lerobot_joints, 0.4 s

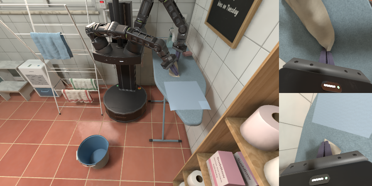R joints -55 88 25 37 -21 44 -152, 322 531 901, -3 59 -80, 63 -62 -47, 2. L joints 70 -9 -11 127 -7 41 -122, 107 543 891, 0 0 -100, -72 -69 0, 2. Torso joints 538. Camera 1143 380 1467, -71 -11 -70, -16 99 -1
{"right_j1.pos": -55.5, "right_j2.pos": 88.3, "right_j3.pos": 25.2, "right_j4.pos": 37.0, "right_j5.pos": -20.9, "right_j6.pos": 43.6, "right_j7.pos": -152.1, "right_grip.pos": 2, "left_j1.pos": 69.7, "left_j2.pos": -8.8, "left_j3.pos": -10.6, "left_j4.pos": 127.2, "left_j5.pos": -7.3, "left_j6.pos": 41.4, "left_j7.pos": -122.0, "left_grip.pos": 2, "t1.pos": 538.5}

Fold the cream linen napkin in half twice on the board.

{"right_j1.pos": -56.1, "right_j2.pos": 89.3, "right_j3.pos": 25.2, "right_j4.pos": 35.6, "right_j5.pos": -20.9, "right_j6.pos": 43.8, "right_j7.pos": -152.0, "right_grip.pos": 3, "left_j1.pos": 69.1, "left_j2.pos": -9.8, "left_j3.pos": -10.6, "left_j4.pos": 126.8, "left_j5.pos": -7.6, "left_j6.pos": 43.1, "left_j7.pos": -123.9, "left_grip.pos": 3, "t1.pos": 538.3}
